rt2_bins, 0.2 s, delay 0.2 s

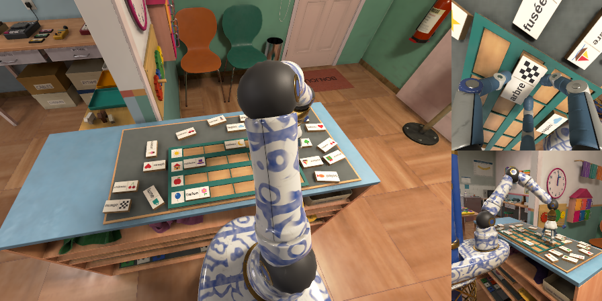R 454 -173 54, 1 0 -100, -100 1 -1, 47, tips 0 -36 147, 24 18 145, -24 18 145. Base. Camera 14 138 663, 61 -11 -79, -18 -98 0

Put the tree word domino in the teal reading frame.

0 129 128 123 128 128 128 197 128 128 128 128 128 128 128 128 128 128 128 128
